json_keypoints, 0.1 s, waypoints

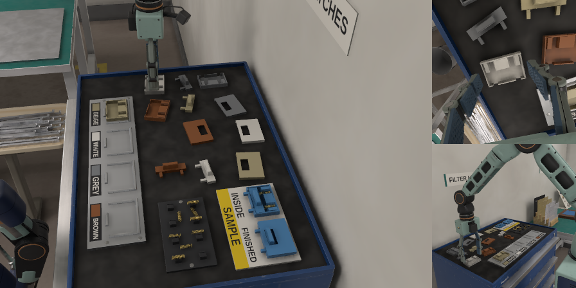R 501 186 41, -1 0 -100, -10 -99 0, 80. Camera 454 -837 716, 15 73 -67, 98 -18 2
{"arm": {"points": [501.8, 185.7, 161.4, 505.8, 235.6, 41.4, 495.4, 135.8, 41.5]}}

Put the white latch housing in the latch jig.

{"arm": {"points": [500.5, 186.2, 152.3, 504.5, 236.1, 32.2, 494.8, 136.1, 32.4]}}
